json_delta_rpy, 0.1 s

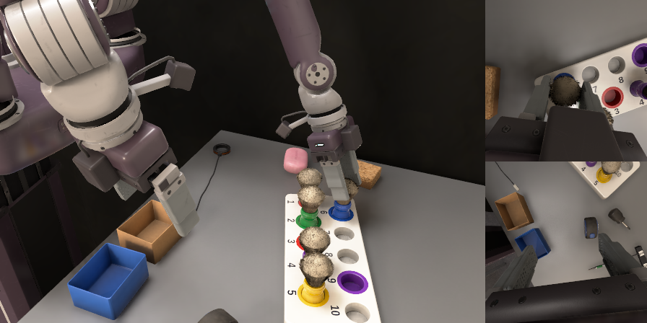R 347 -238 242, 12 29 -95, 91 -41 -1, 94. L 570 74 92, 36 -12 -92, -34 -94 -2, 47. Camera 550 -590 545, -22 82 -53, 97 26 0

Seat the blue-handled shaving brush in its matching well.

{"left": {"grip": 0.66}}
